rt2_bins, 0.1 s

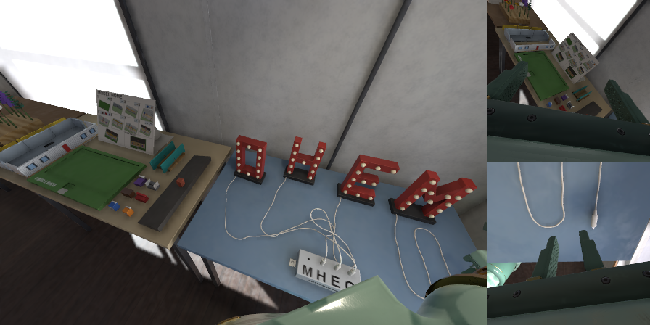R 45 -642 122, -8 4 -100, -41 -91 -1, 30. L 363 445 615, 95 10 -29, 18 -96 23, 110. Base. Head -17 44. Camera 109 -24 686, 68 -21 -70, -29 -96 0

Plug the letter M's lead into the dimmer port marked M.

0 124 118 124 134 140 121 185 128 128 128 128 128 128 0 128 128 128 128 128
